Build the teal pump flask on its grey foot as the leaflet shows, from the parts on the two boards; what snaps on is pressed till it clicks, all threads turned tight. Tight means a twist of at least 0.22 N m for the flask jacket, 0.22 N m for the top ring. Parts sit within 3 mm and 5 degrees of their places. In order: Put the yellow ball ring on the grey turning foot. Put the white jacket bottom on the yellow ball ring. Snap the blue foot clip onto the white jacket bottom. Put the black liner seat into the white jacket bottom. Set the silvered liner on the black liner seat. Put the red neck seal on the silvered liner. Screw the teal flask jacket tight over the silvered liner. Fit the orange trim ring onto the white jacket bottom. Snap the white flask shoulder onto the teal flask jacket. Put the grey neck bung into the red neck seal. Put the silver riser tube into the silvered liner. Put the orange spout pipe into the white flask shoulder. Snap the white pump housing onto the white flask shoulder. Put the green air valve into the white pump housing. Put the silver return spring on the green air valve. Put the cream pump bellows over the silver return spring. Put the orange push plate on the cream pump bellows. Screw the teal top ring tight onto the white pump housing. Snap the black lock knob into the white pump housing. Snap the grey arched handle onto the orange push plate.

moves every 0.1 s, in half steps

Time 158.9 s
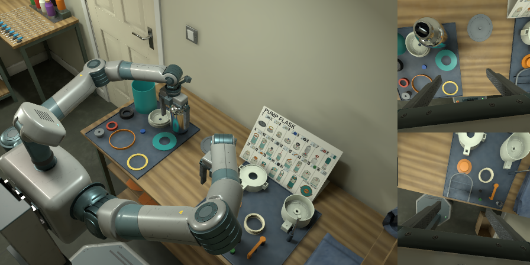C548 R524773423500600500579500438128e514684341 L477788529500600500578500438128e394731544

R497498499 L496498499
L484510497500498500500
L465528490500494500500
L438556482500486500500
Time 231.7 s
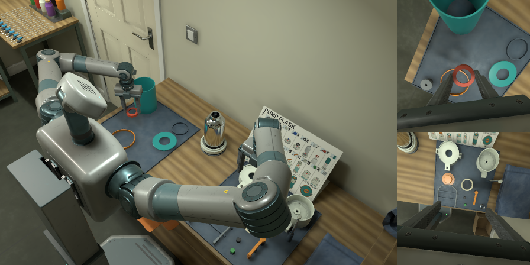C548 R556756423500600500573500432128e539666342 L418815570500600500600500491060e334735567

L640426473
L642428473
L644430472
L646434471
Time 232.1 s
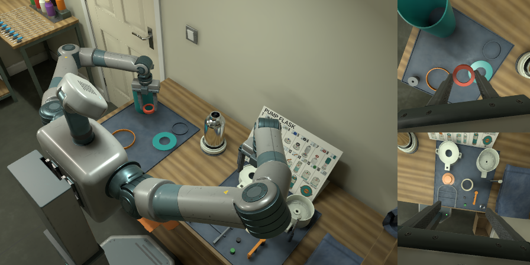C548 R556756423500600500573500432128e539666342 L444802566500600500600500491060e356732574

L645436469
L646440471
L648442471502502499500e655472494
L648444471e657468485
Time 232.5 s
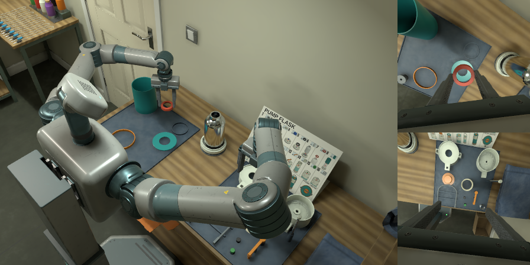C548 R556756423500600500573500432128e539666342 L468793561499600500600501491060e381729575

L650448470e656468475
L650452470
L651454472
L652458472
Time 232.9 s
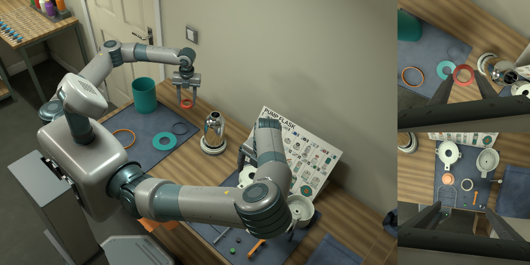C548 R556756423500600500573500432128e539666342 L493785557499600500600501490060e406724570

L651464472
L650476470
L642488473e636488418
Re504500505 L615510479e613498427
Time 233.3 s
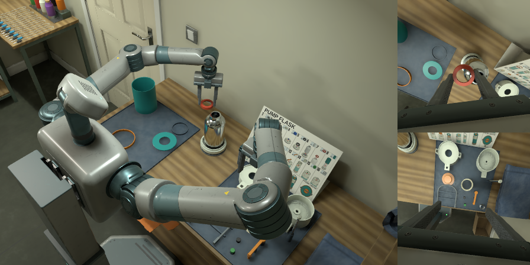C548 R556756423500600500573500432128e539666342 L517782552499600500600501490060e430721559

L583524485
L546524494
L518518498
hold
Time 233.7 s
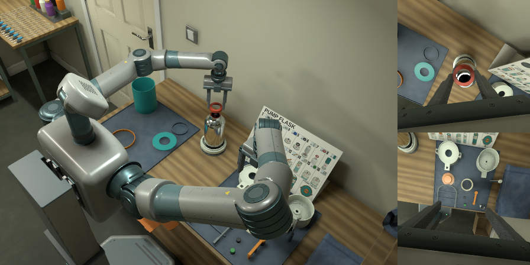C548 R556756423500600500573500432128e539666342 L526785551499600501600501490060e440722552

hold
hold
hold
hold
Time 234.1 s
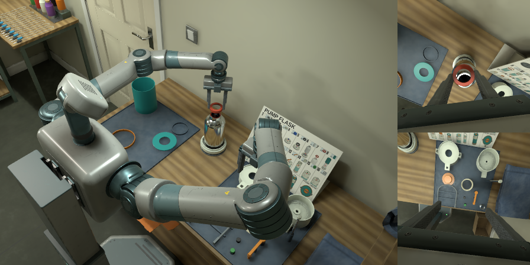C548 R556756423500600500573500432128e539666342 L526786551500600501600500490060e441722552

hold
L494498502
L492498502
hold
hold
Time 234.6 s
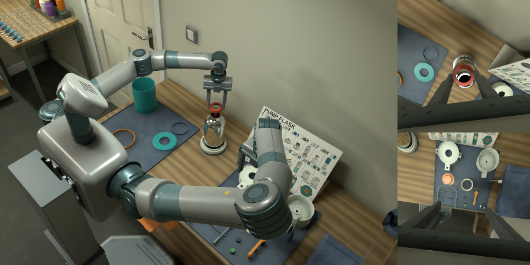C548 R556756423500600500573500432128e539666342 L526786551500600501600500490060e440722553

hold
L495502483
L494506466497498499500
L492510461
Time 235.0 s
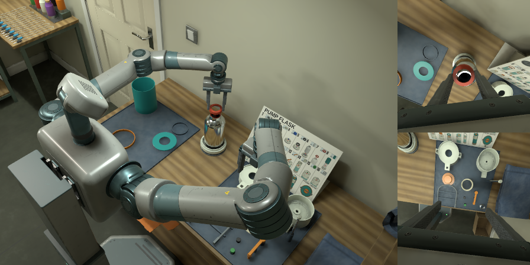C548 R556756423500600500573500432128e539666342 L525786548500600500600500491060e440723553

L491512465
L493516477
L494518487
L496520495
